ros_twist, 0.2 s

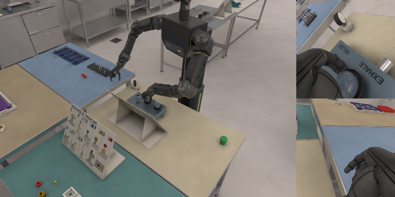R 440 -331 160, 22 41 -89, 88 -47 0, 32, tips 13 8 104, 13 70 105, 5 37 62, -8 34 55, -18 33 50. L 324 -45 73, 0 0 -100, -3 100 0, 52, tips 10 -6 104, 19 -70 105, 5 -71 105, -8 -36 47, -18 -35 43. Base. Camera 1054 987 1154, -44 -62 -64, -81 59 -2

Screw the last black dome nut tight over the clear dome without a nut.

right_twist: {linear: {x: 0.000, y: -0.003, z: -0.001}, angular: {x: 0.00, y: 0.00, z: 0.00}}
right_gripper: {position: 0.032}
right_thumb: {thumb_x: 0.000, thumb_y: 0.000, thumb_z: 0.000}
right_index: {index_x: 0.000, index_y: 0.000, index_z: 0.000}
right_middle: {middle_x: 0.000, middle_y: 0.000, middle_z: 0.000}
right_ring: {ring_x: 0.000, ring_y: 0.000, ring_z: 0.000}
right_little: {little_x: 0.000, little_y: 0.000, little_z: 0.000}
left_twist: {linear: {x: 0.010, y: 0.004, z: -0.002}, angular: {x: 0.02, y: -0.01, z: -1.56}}
left_gripper: {position: 0.037}
left_thumb: {thumb_x: 0.000, thumb_y: 0.000, thumb_z: 0.000}
left_index: {index_x: 0.000, index_y: 0.000, index_z: 0.000}
left_middle: {middle_x: 0.000, middle_y: 0.000, middle_z: 0.000}
left_ring: {ring_x: 0.000, ring_y: 0.000, ring_z: 0.000}
left_little: {little_x: 0.000, little_y: 0.000, little_z: 0.000}
cmd_vel: {linear: {x: 0.000, y: 0.000}, angular: {z: 0.00}}
